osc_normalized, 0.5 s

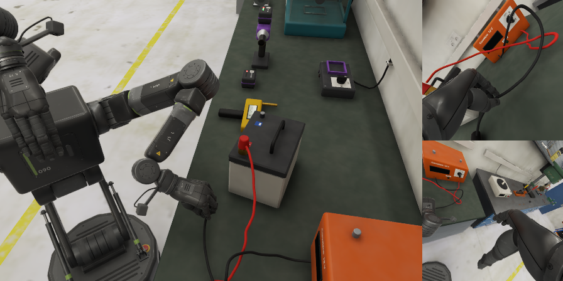R 369 26 1303, 0 0 -100, 100 0 0, 96, tips 15 -12 123, 21 106 124, 4 106 125, -13 107 122, -28 104 102. L 486 318 942, 16 34 -93, -72 -60 -34, 3, tips 15 -33 126, 22 -51 126, 3 -51 126, -13 -47 122, -28 -49 109. Camera 960 50 1731, -63 38 -68, 53 85 -1

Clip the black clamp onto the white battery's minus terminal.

[0.000, 0.000, 0.000, 0.000, 0.000, 0.000, -1.00, 0.000, 0.000, 0.000, 0.000, 0.000, 0.000, 0.000, 0.000, 0.000, 0.000, 0.000, 0.000, 0.000, 0.000, 0.000, 0.197, -0.176, -0.072, 0.360, -0.364, -0.193, 1.00, 0.000, 0.000, 0.000, 0.000, 0.000, 0.000, 0.000, 0.000, 0.000, 0.000, 0.000, 0.000, 0.000, 0.000, 0.000]
